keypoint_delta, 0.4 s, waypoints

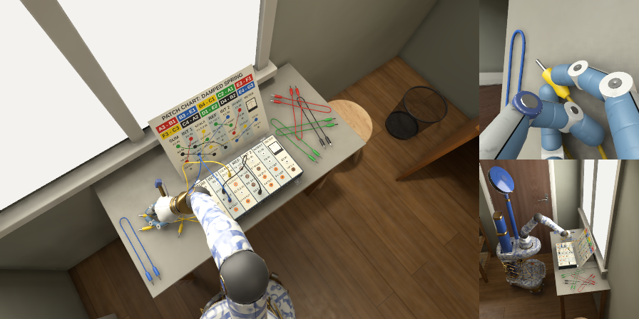R -302 986 187, -76 65 -7, 65 76 6, 18, tips 0 28 102, 10 -5 142, -10 -5 141. Base. Camera 995, 1 93 37, 100 -1 0

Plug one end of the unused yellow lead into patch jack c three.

R506490509504503500498497500t500500499i483498490m516498491 B500500500
